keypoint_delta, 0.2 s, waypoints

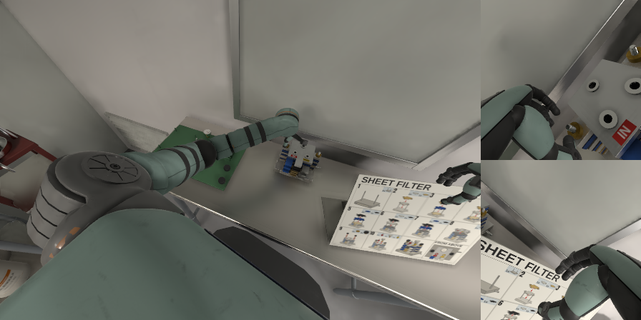R 469 338 161, 1 100 -1, 53 0 85, 45, tips 13 10 104, 18 67 105, 3 68 105. L 208 523 481, 0 100 0, -51 0 -86, 21, tips 13 -16 91, 14 -63 92, 5 -37 62. Base. Head 33 54. Camera 674, 0 81 59, 100 0 0

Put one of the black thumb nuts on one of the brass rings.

R500500500499500496503500504m500500500 L499480499498499498503499505t500500500i500499500m500500500 B500500500 E500500
